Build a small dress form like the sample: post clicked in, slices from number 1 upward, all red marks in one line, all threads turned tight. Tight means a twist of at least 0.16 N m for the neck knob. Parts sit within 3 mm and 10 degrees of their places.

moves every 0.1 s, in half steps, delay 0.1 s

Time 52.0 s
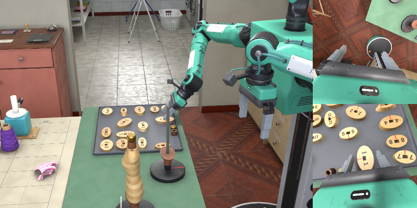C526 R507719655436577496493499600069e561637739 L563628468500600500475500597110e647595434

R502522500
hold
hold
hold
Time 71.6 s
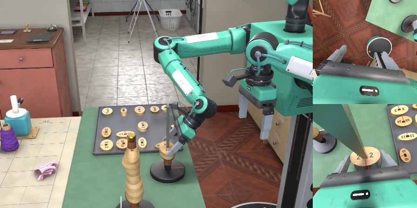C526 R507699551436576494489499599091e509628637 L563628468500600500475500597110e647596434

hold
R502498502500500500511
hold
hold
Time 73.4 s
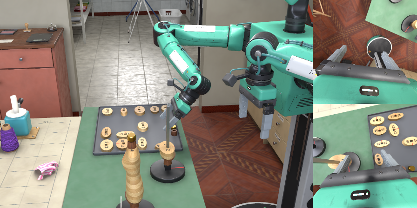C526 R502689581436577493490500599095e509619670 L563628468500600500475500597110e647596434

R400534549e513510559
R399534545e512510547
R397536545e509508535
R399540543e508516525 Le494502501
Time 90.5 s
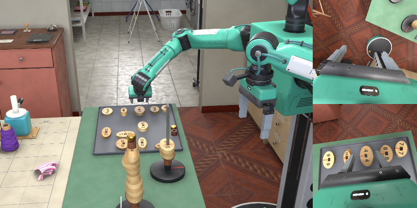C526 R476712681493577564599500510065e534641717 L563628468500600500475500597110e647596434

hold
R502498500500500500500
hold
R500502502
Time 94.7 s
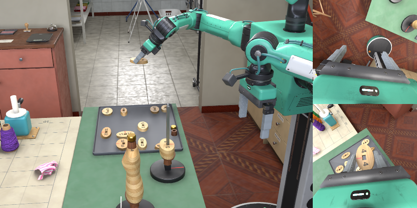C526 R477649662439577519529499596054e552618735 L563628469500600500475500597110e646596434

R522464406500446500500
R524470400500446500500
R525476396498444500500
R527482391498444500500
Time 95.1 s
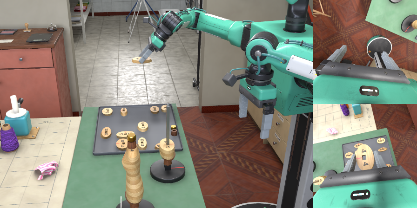C526 R481642642436577495491499600054e548617732 L563628468500600500475500597110e647596434

R531486389500446500500e461488469
R532490385500446500500
R532492383498446500500
R532496381498446500500
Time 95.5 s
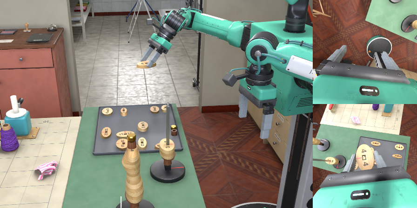C526 R487639618443577470453499588054e540615725 L563628468500600500475500597110e646596434

R534498381500446500500
R536500381500446500500e444498432
R538500380498446500500e448496432
R538500382498446500500
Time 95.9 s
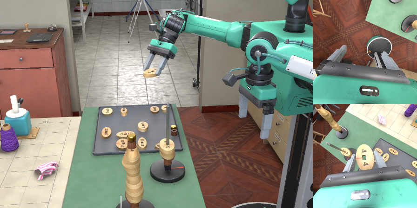C526 R494639593459577451423500563054e528615713 L563628468500600500475500597110e647596434

R538502384500446500500
R537504387500444500500
R537506391498446500500
R535510397498446500500e462516411
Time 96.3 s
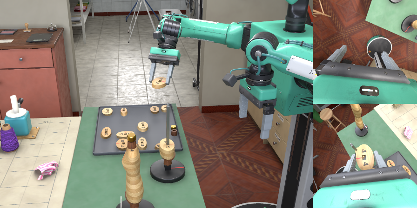C526 R501640569482577439404500528054e518616696 L563628468500600500475500597110e647596434

R536514405500448500500
R528520429500456500500
R520522456498466498500
R509514483498482498500
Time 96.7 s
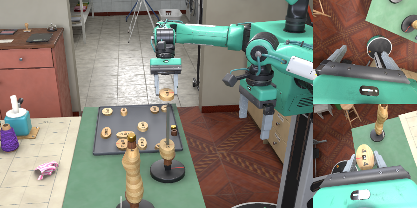C526 R508644551504577436400500494054e511619678 L563628468500600500475500597110e647596434

R504504498
hold
hold
R502516504
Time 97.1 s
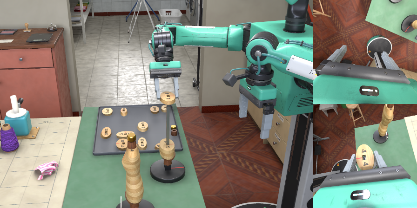C526 R508645549508577436401501489054e510622675 L563628468500600500475500597110e647596434

R501532506
R501532506
R500520504
R502516504
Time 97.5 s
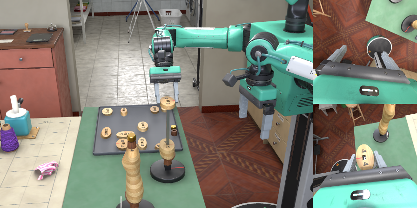C526 R508651549508577436401501489054e510625676 L563628468500600500475500597110e647596434

R502514504
R502508504
hold
hold
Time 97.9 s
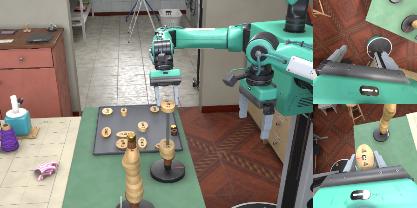C526 R508654550508577436401501489054e511626677 L563628468500600500475500597110e647596434

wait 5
R502524504e502510502
R502556504e502522502
R500586504
R500602502
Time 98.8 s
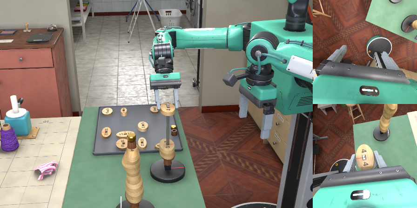C526 R509659550508577436401501489054e511628677 L563628468500600500475500597110e647596434

R502606502
R504604504
R502586504e508538497
R502566502e506526496
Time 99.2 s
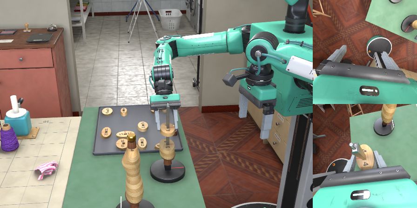C526 R509681550508577436401501489054e513640678 L563628468500600500475500597110e647597434

R502546502e506524498
R502534504e504518498
R502516504e502510498
hold
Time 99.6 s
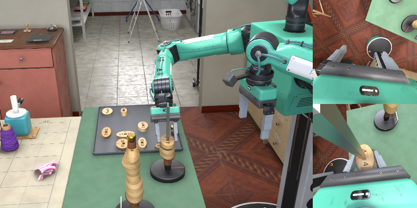C526 R509692550508577436401501489054e514645678 L563628468500600500475500597110e647596434

hold
R502498502500500500511
hold
hold
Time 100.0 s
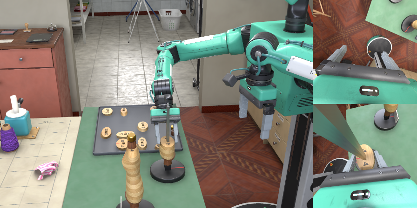C526 R509693550508577436401501489066e514645678 L563628468500600500475500597110e647596434

hold
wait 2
R499484530
R493472563500500500497
R484472596
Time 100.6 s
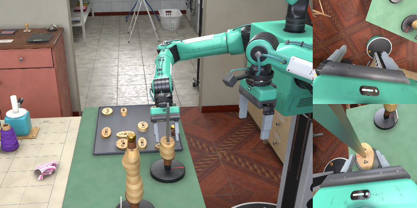C526 R508691553508577436401501490065e514645679 L563628468500600500475500597110e647596434

R478486614500498502500
R470504623e544488599
R466520619e548490590
R464526617
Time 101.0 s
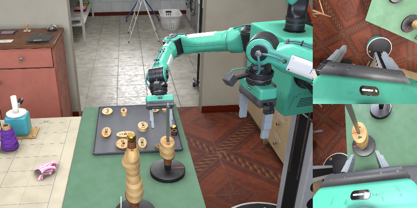C526 R503690576507577436401500489062e522642699 L563628469500600500475500597110e647596434

R466528619
R466528619
R464528619
R464526617e549492554
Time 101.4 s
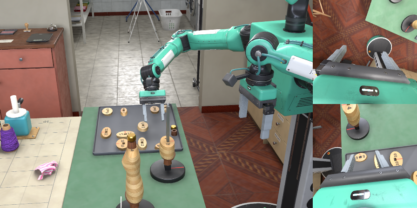C526 R495696601507577436401500489062e533641716 L563628468500600500475500597110e647596434

R464528619500498500500e546490548
R466528619e544490542
R466530617
R467540607
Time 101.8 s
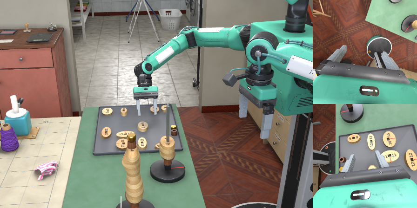C526 R487702625508576436401500488062e544640727 L563628468500600500475500597110e647596434

R471552589
R484558548
R493554511
R499534494
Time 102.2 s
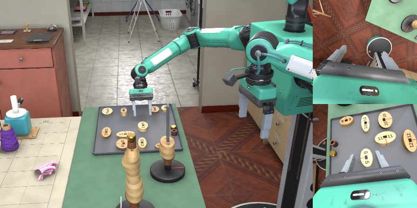C526 R482713640508576436401500488062e548642730 L563628469500600500475500597110e647596434

hold
hold
hold
hold
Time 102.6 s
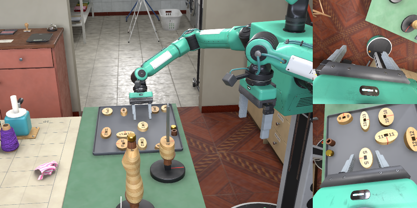C526 R482716639508577436401500488062e548644729 L563628469500600500475500597110e647596434

hold
R502500498
R502500496
R502498498
hold
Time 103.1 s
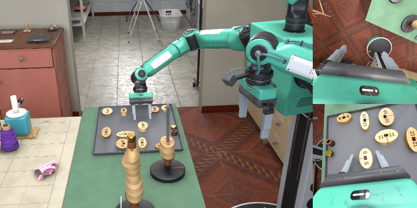C526 R482716639508577436401500488062e547644729 L563628469500600500475500597110e647596434

hold
hold
R502518498
R502536496
R504544498e491514489
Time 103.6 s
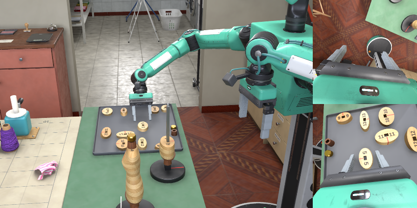C526 R482718639508577436401500488062e547644728 L563628469500600500475500597110e647596434

R502534500
R502520500
hold
hold
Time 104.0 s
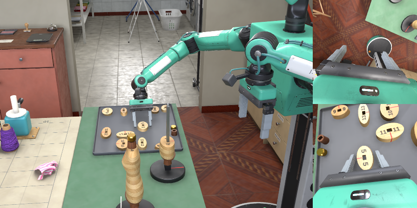C526 R482725638508577436401500488062e546647727 L563628469500600500475500597110e647596434

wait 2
R502500502500500502471
hold
R502498500
hold
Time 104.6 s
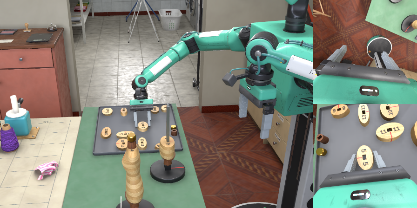C526 R482725638507577436401499488051e546647727 L563628469500600500475500597110e647596434

hold
hold
R502466502
R502430500
R502394500500500500500
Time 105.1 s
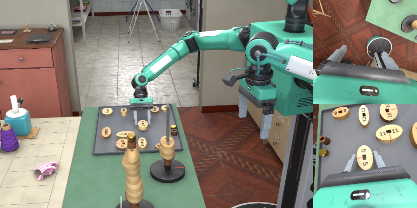C526 R482720639507577436401500488051e546646727 L563628469500600500475500597110e647596434

R504378498
R504370496e505456514
R503370494e501454510
R503370494
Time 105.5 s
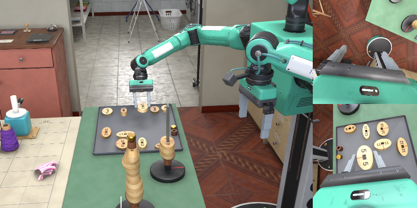C526 R482696638507577436401500488051e549638731 L563628469500600500475500597110e647596434

R503370494
R507370487
R508372479
R513378461
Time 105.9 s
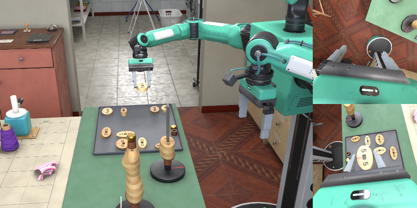C526 R483669636507577436401500488051e549630733 L563628469500600500475500597110e647596434

R519388442e466470477
R526404422500500500500e457474467
R530422405e448478456
R535442391
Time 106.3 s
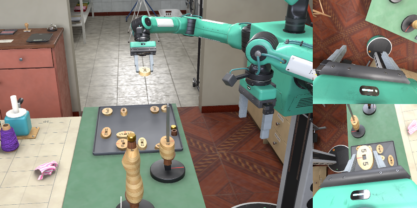C526 R487647623507577437401500488051e543625728 L563628469500600500475500597110e646597434

R536458385
R538474380
R538484378e437488423
R540492376e441486421
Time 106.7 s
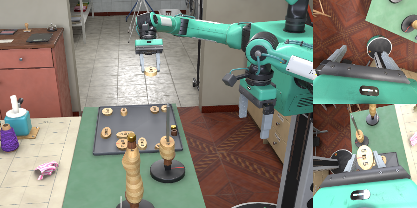C526 R494640598507577437401500488051e530622716 L563628468500600500475500597110e647596434

R540498376e442488411
R538502378e446494406
R538504378e449492400
R536508383498502500500e458492403
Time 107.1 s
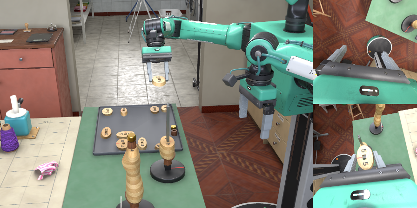C526 R502640572507577437401500488051e518619698 L563628468500600500475500597110e647596434

R537514391e464496401
R529524417e476504424 Le496504500
R518526446
R508522479
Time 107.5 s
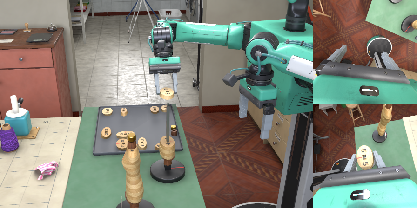C526 R508644551507577437401500489051e511618679 L563628468500600500475500597110e647596434

hold
R502500506
R502500504
hold
